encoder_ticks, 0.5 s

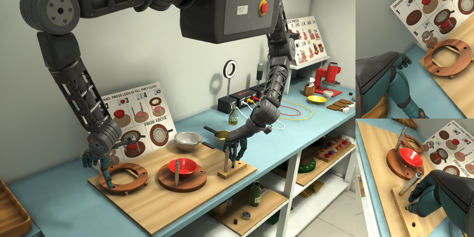R joints 0 39 -112 102 -56 -61 93, -33 -68 859, 0 1 -100, 77 64 0, 6, tips 16 34 124, 23 53 125, 7 58 126, -10 40 61. L joints -43 88 -49 110 -74 -40 145, 123 434 920, 0 0 -100, -98 18 0, 96, tips 15 26 115, 21 -120 115, 4 -120 117, -13 -121 113. Torso joints 699. Base. Camera -708 892 1538, 66 -63 -41, -69 -73 2
2045,2489,775,3212,1408,1350,3102,6,16,34,124,23,53,125,7,58,126,-10,40,61,1561,3047,1490,3304,1206,1596,3692,96,15,26,115,21,-120,115,4,-120,117,-13,-121,113,699,0,0,2048

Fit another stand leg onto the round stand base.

2112,2539,773,3383,1506,1339,2938,0,16,45,121,23,49,124,6,51,122,-10,41,57,1562,3046,1491,3303,1206,1597,3692,96,14,27,114,21,-120,115,4,-120,117,-13,-120,113,699,0,0,2048
